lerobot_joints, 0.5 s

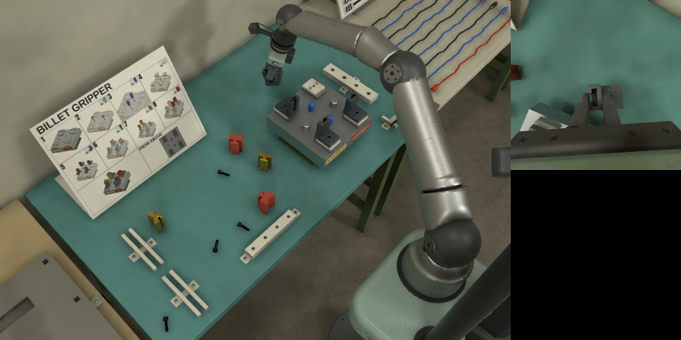R joints 32 58 38 57 -28 62 -33, 740 -165 134, 22 7 -97, 52 -86 5, 18. Torso joints 538. Base. Camera -17 663 1251, 40 -40 -82, -71 -71 0
{"j1.pos": 32.3, "j2.pos": 57.5, "j3.pos": 37.8, "j4.pos": 57.1, "j5.pos": -27.8, "j6.pos": 62.0, "j7.pos": -33.2, "grip.pos": 16, "t1.pos": 538.2, "forward.pos": 0.0, "left.pos": 0.0, "turn_left.pos": 0.0}

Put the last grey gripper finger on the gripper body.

{"j1.pos": 40.9, "j2.pos": 62.0, "j3.pos": 50.6, "j4.pos": 50.4, "j5.pos": -26.5, "j6.pos": 81.4, "j7.pos": -73.1, "grip.pos": 0, "t1.pos": 538.6, "forward.pos": 0.1, "left.pos": -0.1, "turn_left.pos": 0.0}
